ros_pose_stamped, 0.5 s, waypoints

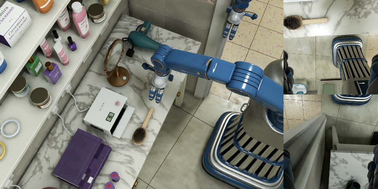R 386 -227 225, 0 0 -100, 0 100 0, 115, tips 0 -72 116, 15 70 117, -15 70 117. L 553 236 282, 0 0 -100, 0 -100 0, 115, tips 0 72 116, 15 -71 117, -15 -71 117. Camera 306 847 1577, 21 -37 -90, -90 -43 -3
right_pose: {position: {x: 0.3858, y: -0.2269, z: 0.2248}, orientation: {x: 0.000, y: -1.000, z: 0.000, w: 0.000}}
right_gripper: {position: 0.1146}
right_thumb: {thumb_x: 0.0000, thumb_y: -0.0716, thumb_z: 0.1158}
right_index: {index_x: 0.0152, index_y: 0.0704, index_z: 0.1174}
right_middle: {middle_x: -0.0152, middle_y: 0.0704, middle_z: 0.1174}
left_pose: {position: {x: 0.5529, y: 0.2356, z: 0.2824}, orientation: {x: -1.000, y: 0.000, z: 0.000, w: 0.000}}
left_gripper: {position: 0.1146}
left_thumb: {thumb_x: 0.0000, thumb_y: 0.0720, thumb_z: 0.1156}
left_index: {index_x: 0.0152, index_y: -0.0707, index_z: 0.1173}
left_middle: {middle_x: -0.0152, middle_y: -0.0707, middle_z: 0.1173}

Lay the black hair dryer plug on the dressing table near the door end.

right_pose: {position: {x: 0.3854, y: -0.2268, z: 0.1019}, orientation: {x: 0.000, y: -1.000, z: 0.000, w: 0.000}}
left_pose: {position: {x: 0.5525, y: 0.2359, z: 0.1597}, orientation: {x: -1.000, y: 0.000, z: 0.000, w: 0.000}}
